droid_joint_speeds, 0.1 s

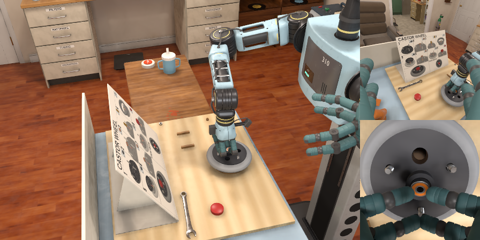R joints 79 20 -94 98 78 -82 -10, 417 -3 65, 1 3 -100, 0 100 3, 11, tips 19 -13 109, 19 14 108, -19 6 108, -19 -6 108. L joints -4 48 73 134 -68 91 -90, 334 346 445, 78 -56 -28, -55 -83 11, 112, tips 19 66 131, 19 -66 131, -19 -66 131, -19 66 131. Torso joints 740. Base. Camera 721 883 942, -14 -78 -62, -98 21 -4

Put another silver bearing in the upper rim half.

[0.08, -0.03, -0.09, 0.19, -0.27, -0.04, 0.26, 1.00, 0.000, 0.000, 0.000, 0.000, 0.000, 0.000, 0.000, 0.000, 0.000, 0.000, 0.000, 0.000, 0.00, 0.00, 0.00, 0.00, 0.00, 0.00, 0.00, 0.00, 0.000, 0.000, 0.000, 0.000, 0.000, 0.000, 0.000, 0.000, 0.000, 0.000, 0.000, 0.000, 0.000, 0.000, 0.000, 0.00]
